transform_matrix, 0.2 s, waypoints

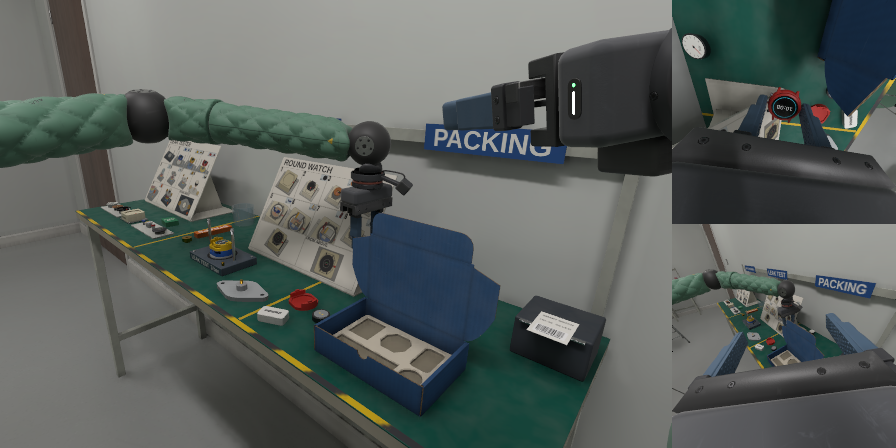R 581 -453 436, 58 81 -10, 81 -56 15, 110. L 868 -72 145, 1 0 -100, -100 10 -1, 46. Base. Camera 255 -556 438, 69 65 -31, 69 -73 1
right matrix: -0.061 0.812 0.580 0.581 0.171 -0.564 0.808 -0.453 0.983 0.149 -0.104 0.436; gripper: 0.110
left matrix: -0.096 -0.995 0.009 0.868 -0.995 0.096 0.000 -0.072 -0.001 -0.009 -1.000 0.145; gripper: 0.046
base: 0.000 0.000 0.000

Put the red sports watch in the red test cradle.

right matrix: -0.062 0.812 0.580 0.581 0.172 -0.564 0.808 -0.453 0.983 0.150 -0.105 0.436
left matrix: -0.139 -0.990 0.000 0.822 -0.990 0.139 -0.001 -0.030 0.001 0.000 -1.000 0.135; gripper: 0.034
